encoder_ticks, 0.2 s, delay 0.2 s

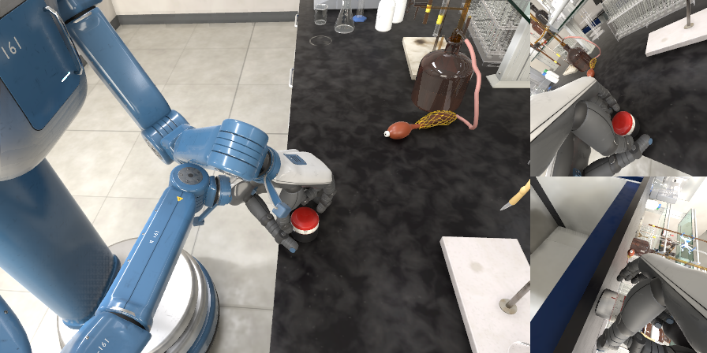R joints 47 37 -92 120 -26 -67 12, 662 -44 36, 85 -33 -40, 36 93 -1, 136, tips 20 -22 172, 30 130 178, 6 150 178, -18 150 172, -39 144 148. L joints 26 -10 -42 100 -30 -116 66, 657 -69 68, 0 0 -100, -78 -63 0, 45, tips 23 -21 177, 21 -112 178, 9 -62 105, -14 -57 94, -29 -54 88. Torso joints 451. Camera 656 -543 694, -11 68 -73, 99 10 -6
2580,2464,1005,3411,1756,1282,2189,136,20,-22,172,30,130,178,6,150,178,-18,150,172,-39,144,148,2341,1935,1568,3183,1711,728,2799,45,23,-21,177,21,-112,178,9,-62,105,-14,-57,94,-29,-54,88,451

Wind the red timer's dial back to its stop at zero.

2581,2471,1006,3414,1756,1293,2196,127,14,-8,176,30,145,178,6,150,178,-18,150,172,-39,144,148,2338,1940,1571,3187,1715,734,2798,51,26,-15,177,22,-113,178,9,-62,104,-14,-57,94,-31,-57,90,451
